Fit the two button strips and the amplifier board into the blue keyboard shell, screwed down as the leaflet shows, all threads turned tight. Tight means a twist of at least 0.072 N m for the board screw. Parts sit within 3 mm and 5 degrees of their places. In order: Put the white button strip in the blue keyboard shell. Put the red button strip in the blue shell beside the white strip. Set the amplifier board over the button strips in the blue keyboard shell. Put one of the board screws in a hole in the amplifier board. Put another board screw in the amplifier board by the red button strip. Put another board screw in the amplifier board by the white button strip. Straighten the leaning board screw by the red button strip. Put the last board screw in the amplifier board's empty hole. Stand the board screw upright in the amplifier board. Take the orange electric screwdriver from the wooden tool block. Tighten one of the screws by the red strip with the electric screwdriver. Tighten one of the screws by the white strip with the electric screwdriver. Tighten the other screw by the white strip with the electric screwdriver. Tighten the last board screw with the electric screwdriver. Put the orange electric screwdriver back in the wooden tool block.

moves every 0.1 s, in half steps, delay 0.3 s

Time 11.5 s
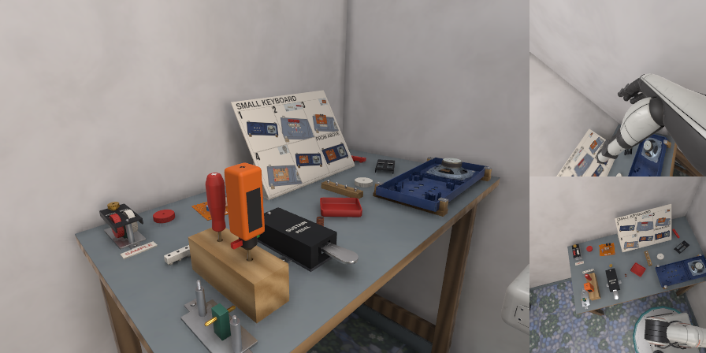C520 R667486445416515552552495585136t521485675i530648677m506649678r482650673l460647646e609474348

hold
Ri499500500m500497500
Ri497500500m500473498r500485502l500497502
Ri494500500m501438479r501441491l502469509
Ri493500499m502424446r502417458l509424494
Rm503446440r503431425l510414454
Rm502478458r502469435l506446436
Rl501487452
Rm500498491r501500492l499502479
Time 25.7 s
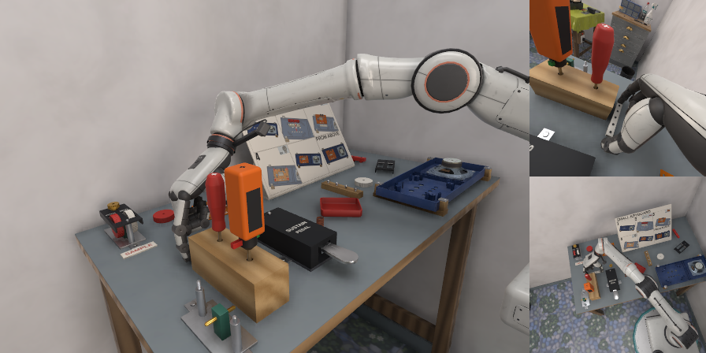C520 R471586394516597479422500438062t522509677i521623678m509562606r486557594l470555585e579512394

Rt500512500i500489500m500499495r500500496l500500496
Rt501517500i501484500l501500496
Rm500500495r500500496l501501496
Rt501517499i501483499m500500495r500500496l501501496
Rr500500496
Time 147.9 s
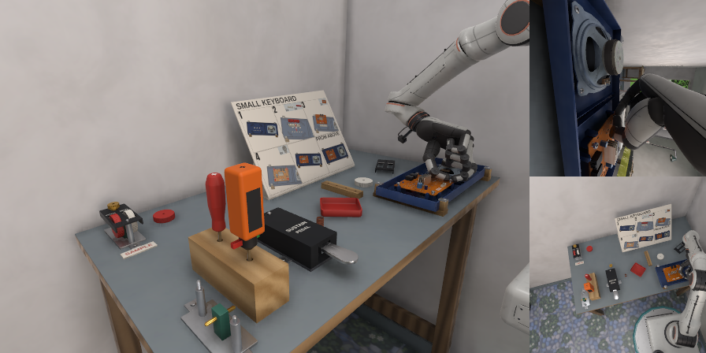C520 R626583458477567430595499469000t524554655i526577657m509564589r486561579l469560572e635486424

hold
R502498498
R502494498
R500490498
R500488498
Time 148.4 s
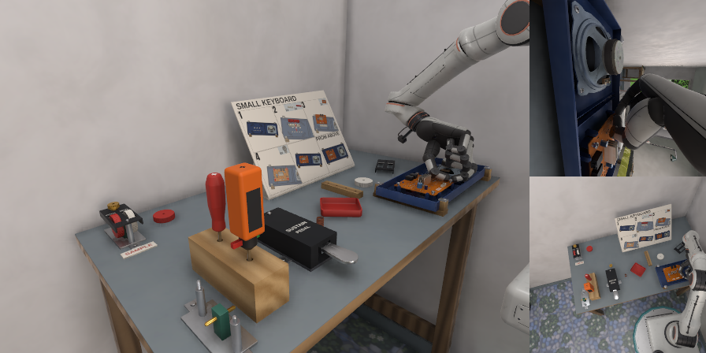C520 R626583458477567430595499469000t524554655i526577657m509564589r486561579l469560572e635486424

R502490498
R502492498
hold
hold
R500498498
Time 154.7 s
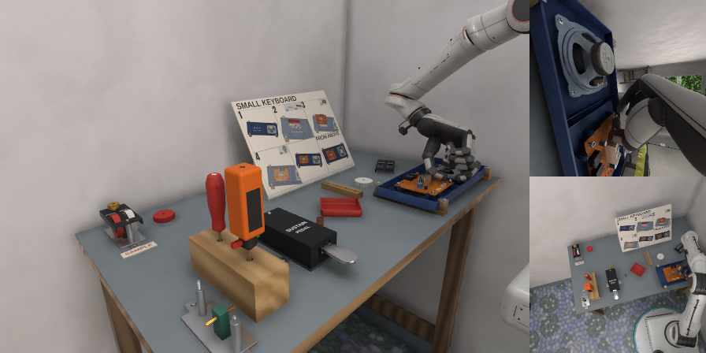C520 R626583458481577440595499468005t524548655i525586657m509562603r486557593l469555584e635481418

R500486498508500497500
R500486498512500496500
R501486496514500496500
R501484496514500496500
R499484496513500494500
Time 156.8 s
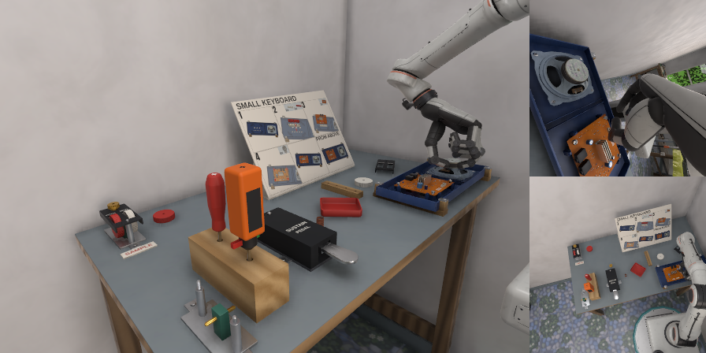C520 R626574458489593465595499468005t524548655i525586657m509562605r486557594l469556584e638470401

hold
hold
Rt500495505i499505506m499501505r500500501
R502498500t500479518i498525519m498504528r499498519l502497508
Rt500455522i501547521m497532559r497515555l501500537
Rt498449514i504550511m498576564r496561574l496533565
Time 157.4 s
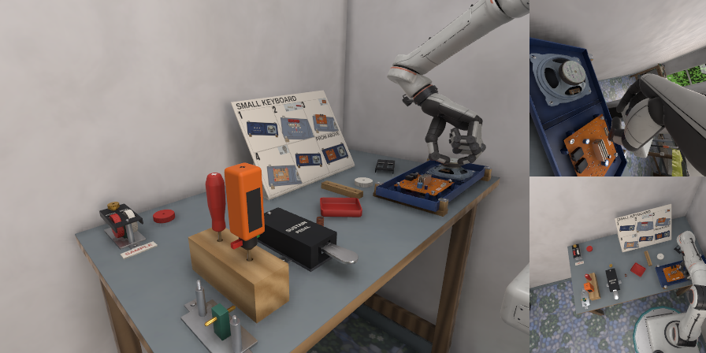C520 R626572458489593465595499468006t524547656i525587659m509562606r486557594l469556584e638470400

Rt498460502i505529501m499572540r497591554l488583554
Rt498480498i504512498m500546511r500565522l489588521
Rt499491498i503506498m500522500r501530501l495554495
Rr500513498l500519492
Rt499505501i501498500m500499499r499503499l501503498
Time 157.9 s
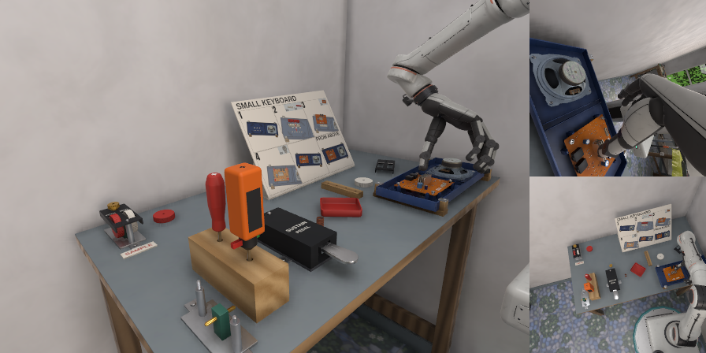C520 R626572458489593465595499468132t522487676i528644678m506637678r482637674l460627654e638470401

R486492488498502502500t500512502i500490501m500489500r500494499l500497502
R466484473496504503500t500513501i500485501m500488500r500489500l500494504
R445476460494506503500t500512500i500487500m500488500r500489500
R430470448491508505500t499510500i500488500m500488500r500488500l500494503
R421466441489510508500t499511500i500488500m500488500r500489500l500492503
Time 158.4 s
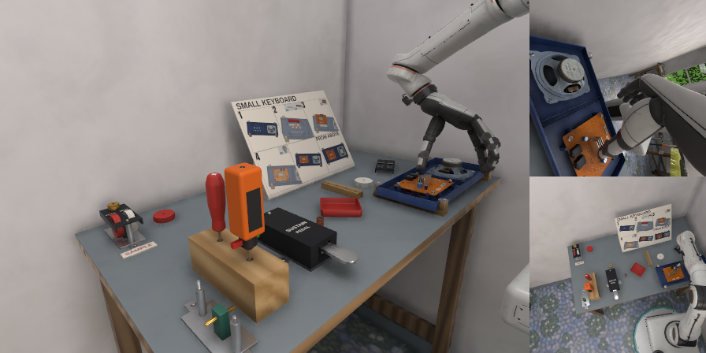C520 R623570456487592464594500467120t522495677i530637678m506637678r482638673l460642649e637469399

R416466440489510508500t500512500i500487500m500488500r500488500l500489504
R416466440489510508500t500510500i500488500m500488500r500488500
R416466438489510508500t500510500i500488500m500488500r500488500l501492502
R416468438489510510500t500509500i500489500m500488500r500488500l501489501
R416470440489510510500t500509500i500495500m500495500r500495500l500488500
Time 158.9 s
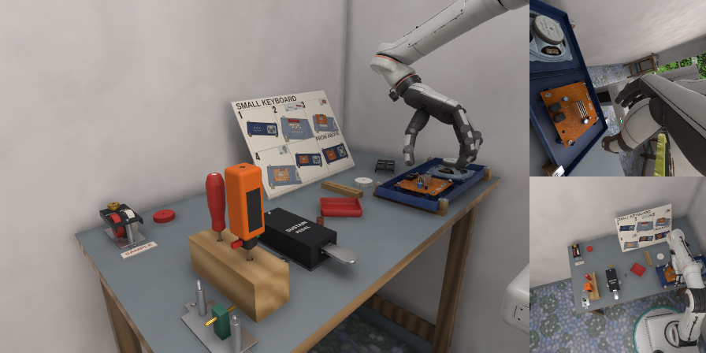C520 R601561440480588458591501459083t521513677i530617678m506618678r482619673l460628654e634468395

R416470438489512510500t500508500i500497500m500496500r500495500l500490499
R416472438487512508500t500503500i500496500l500493500
R416472440487510510500t500499500i500499500m499500500r500499500l500499500
R414474440489510510500t500502500m500499500r500499500l500498500
R416474438489512510500t501512498i500495499m500497499
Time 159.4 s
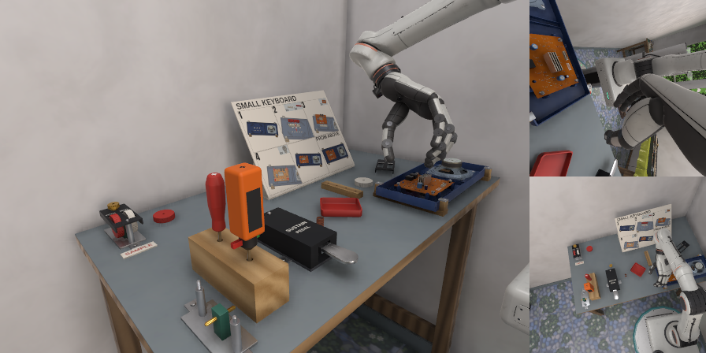C520 R577553423470583453586503450060t521525677i530606678m506607678r482608673l461611655e630468392

R416476436489512510500t500501500i500501500m500499500l499500500
R416476436487510510500t500499500i500501500l500499500
R414478438487510510500
R414478440489512510500l500499500
R416478440489512510500
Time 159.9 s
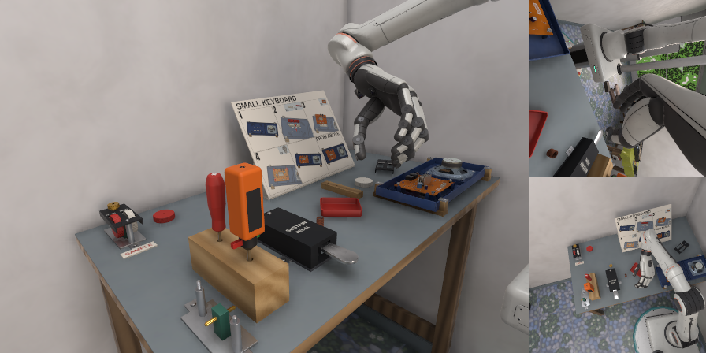C520 R553546405460576448581503442056t521528677i530605678m506606678r482607673l461610655e625469389

R416480438489512510500
R414482436489512510500
R414482436490512512500
R416484438490512512500
R418484439490512512500
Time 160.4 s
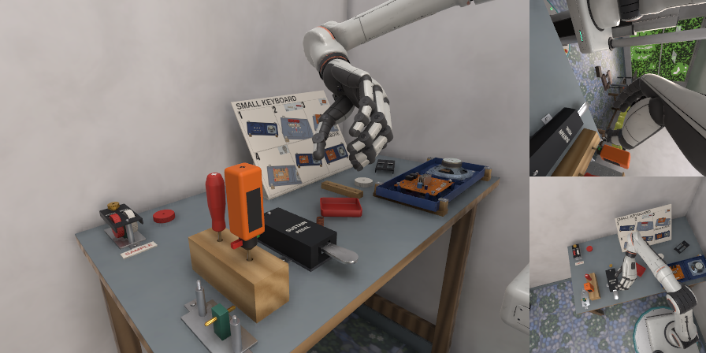C520 R526540386450567445575501433057t521527677i530606678m506606678r482607673l461609655e617472388

R423486443489512510500
R437488455491510509500
R457492468493508507500
R477492481
R493496495
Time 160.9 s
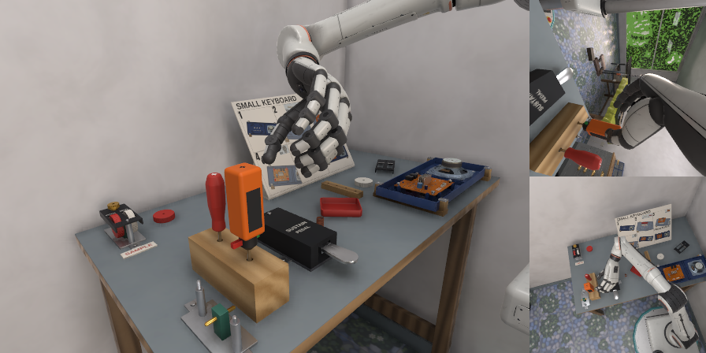C520 R506537372442560445569500428058t521527677i530606678m506606678r482607673l461609655e609475385

hold
hold
hold
R502498500500500502500
Rt500501500m500499500r500499500l500499500
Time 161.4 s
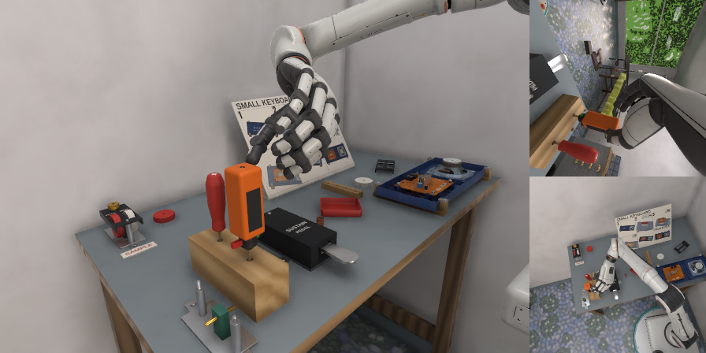C520 R503536369440558445568500426058t521527677i530606678m506606678r482607673l461609655e608475385

R495510491t500503500i500499500
R483524478500502500500t500501500i500500501
R474534472500504500500t500504500i500498500m500499500r500499500
R471532470t500499500i500499500
R474528474t500499500
R476522477
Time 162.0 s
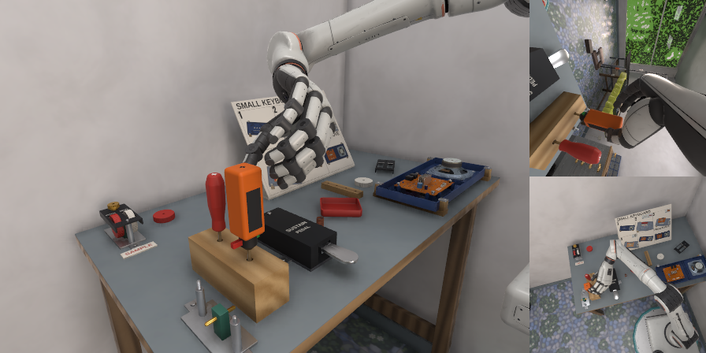C520 R499541366439558446567500425055t521529677i530605678m506605678r483606673l461608655e606477384

R486510488
R497502494
R504498499
hold
hold
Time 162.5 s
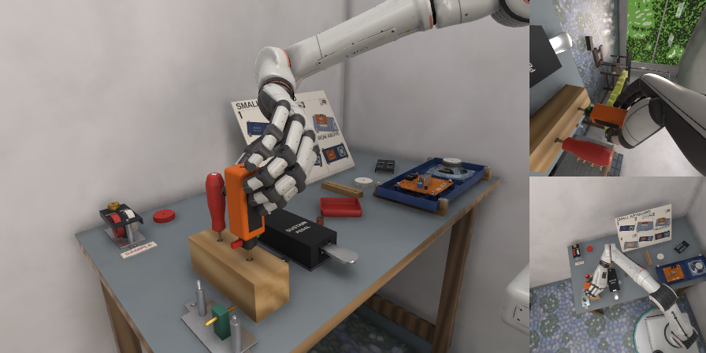C520 R493546361439558446566500425055t521528677i530604678m506604678r483605673l461608655e602480384

hold
hold
R504496499
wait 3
Rt500504500i500496500m500496500r500496500l500496500
Rt500505500i500495500m500495500r500495500l500495500
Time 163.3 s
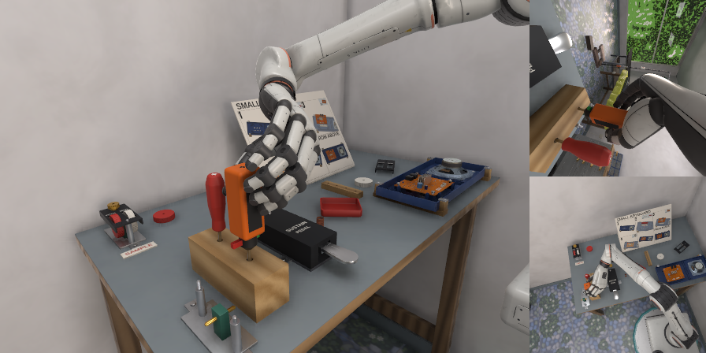C520 R494546361439558446566500425055t521528677i530604678m506604678r483605673l461608655e602479384

Ri500495500m500495500r500495500l500495500
Rt500504500i500495500m500495500r500495500l501495500
Rt500504500i500495500m500495500r500495500l501495500
Rt500504500i500495500m500495500r500495500l500495500
Rt500499500i500495500m500495500r500495500l500495500
Rt501508498i500496499m500499499r500495500l500495500
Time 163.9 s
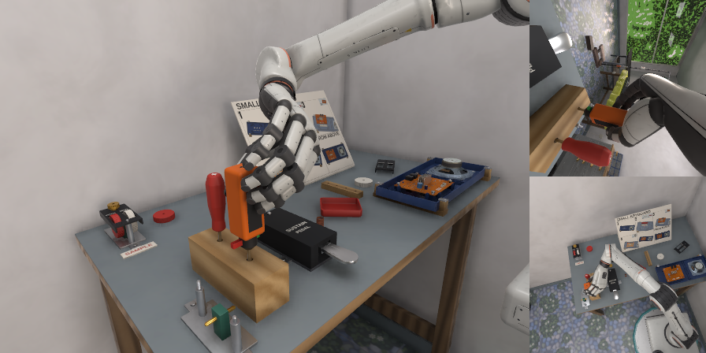C520 R494546361439558446566500425041t521534677i530596678m506597678r483597673l461600655e602479384

Rt502522494i499491497m500497498
Rt503535490i499486496m500495498r500495499
Ri499484495m500493497r500494498
Rt502532490i500482495m500491497r500493498l500499500
hold
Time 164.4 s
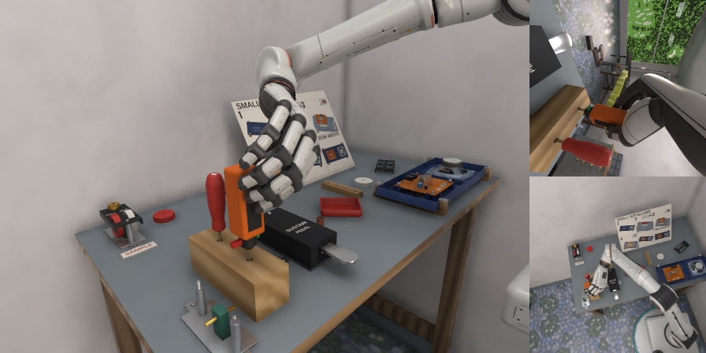C520 R494546361439557446566500425036t522537676i529594678m506595677r482594673l461594655e602479384

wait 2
R504476499
R504452499
R504432499
R504428499
R502428500
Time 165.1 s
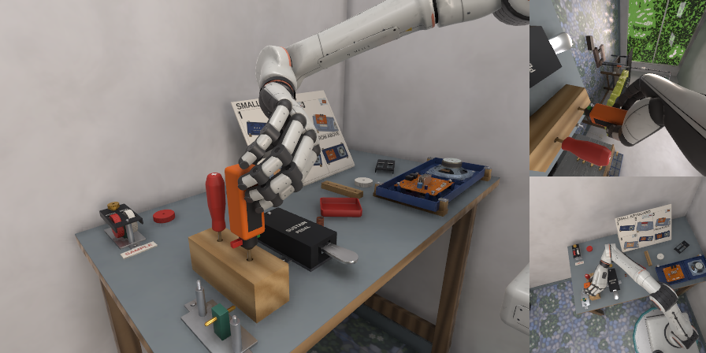C520 R493543361438557446566501425036t523537676i530594678m505594677r482593673l461593655e603478383

R504434501t500532491
R520456513498506500500
R539474531498512500500
R560484552498520502500
R576488566500524500500
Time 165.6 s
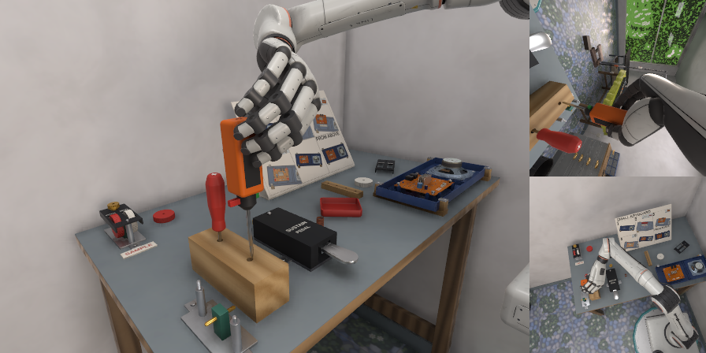C520 R494526361439558446566500425036t523537676i530595678m505594677r482592673l461593655e607476382

R585492568500526500500
R585494568500528500500t498532490m501493498r501494498
R585494570502528498500
R585492572502528498500
R584492573502526498500
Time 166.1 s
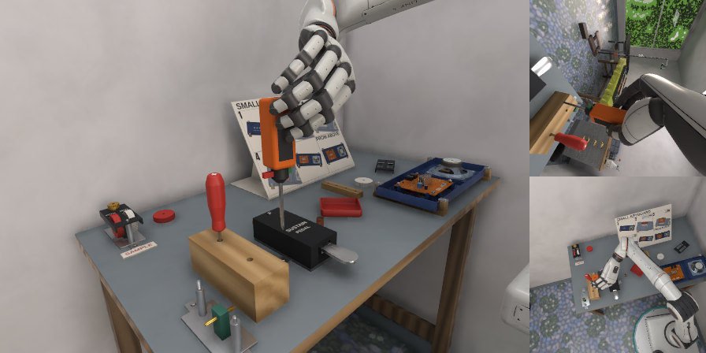C520 R511523378428556460548500412036t523537677i530595678m505594677r482592673l461593655e629465379

R581494571502526498500
R584496573502528498500
R581496571500528498500
R581498571500528498500
R581500571502528498500t497532490
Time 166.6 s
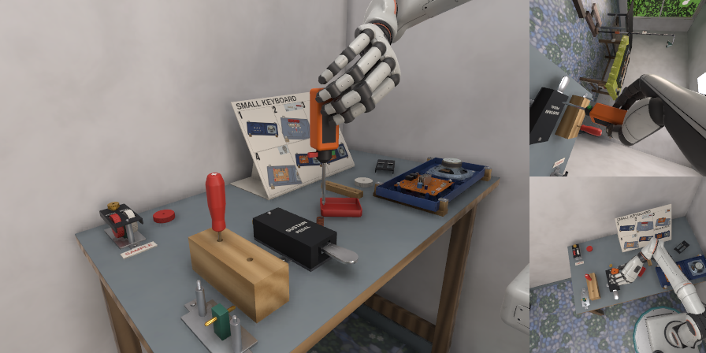C520 R533522398420557481523500403036t523537677i530595678m506594678r482593673l461593655e647461371

R579502571502528498500
R580504573502528498500
R580506573502528498500
R581506571502528498500
R579508571502528498500
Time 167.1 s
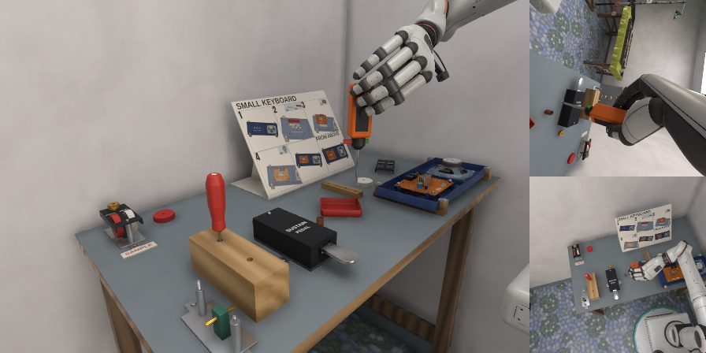C520 R555523419417556503497500400036t523537677i530595678m506594678r482593673l461593655e654460363

R577510571502530498500
R580510573502530498500
R579510571500528498500t496531490
R578514573500530498500
R575514572502530498500
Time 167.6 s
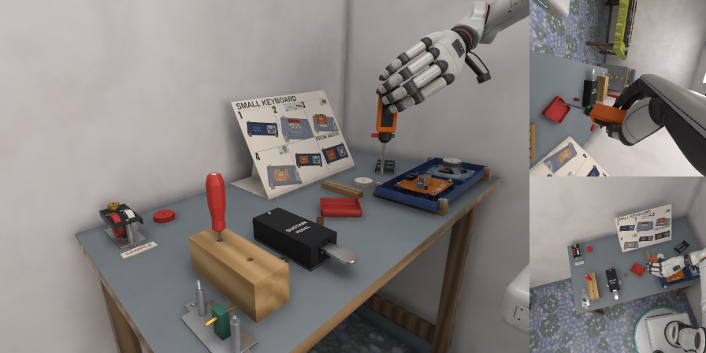C520 R576526440421556525470500405036t523537677i530595678m506594678r482593673l461593655e654460360

R577514571502530498500
R577514571502528500500
R575514572502528500500
R568512565502526498500
R554510551502522498500
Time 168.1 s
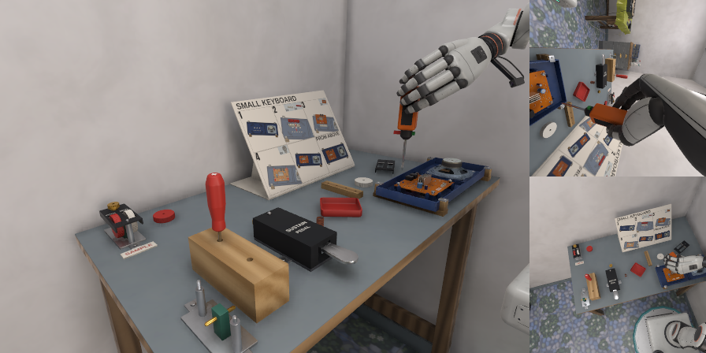C520 R598530460430557544446499416036t522537677i530594678m506594678r482593673l461593655e654460365

R535510533502514498500
R516508516502508498500
R505508505
R500508500
R500506500
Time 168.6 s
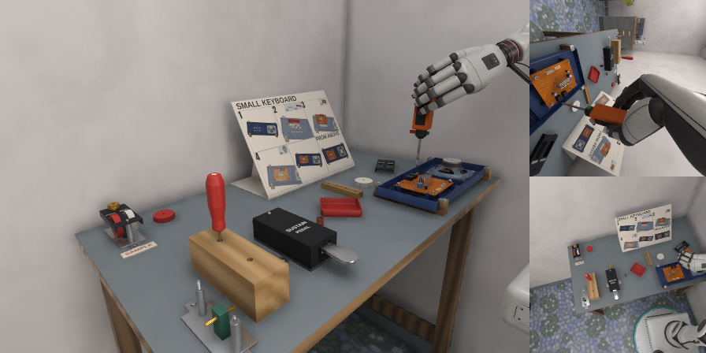C520 R612533475439557556432500427036t522537677i530594678m506594678r482593673l461593655e655460370

R500502498
R500500498
hold
hold
hold
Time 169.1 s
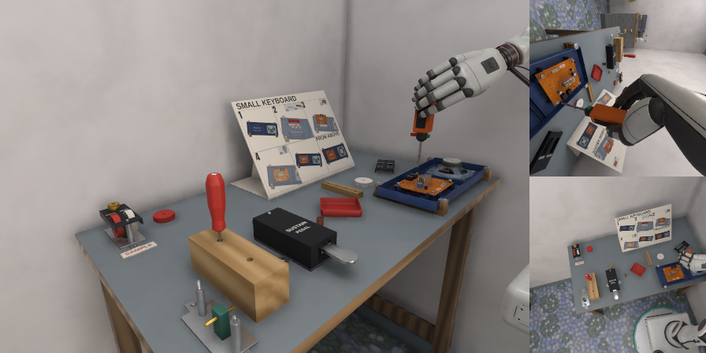C520 R613535475440557557431501427036t522537677i530594678m506594678r482593673l461593655e655460370

hold
hold
R500498498
hold
R500498498
hold
hold
Rt496531490r501492497l500506500
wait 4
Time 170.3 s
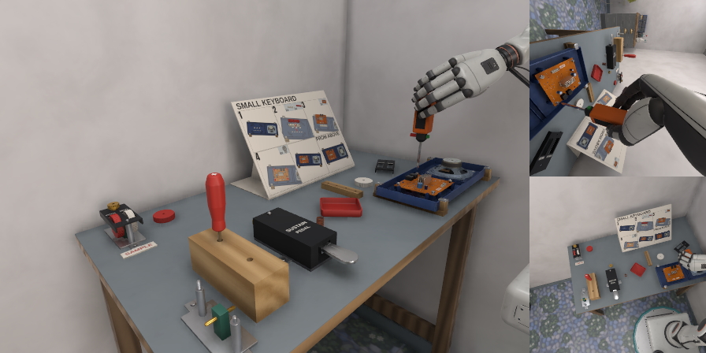C520 R612535475440557557431501427036t522537677i530594678m506594678r483593673l461598655e655460370

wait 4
R498498498499502496500
R498498500499504492500
R498498498501502494500
R500498498501500496500
R502504498
R500508500
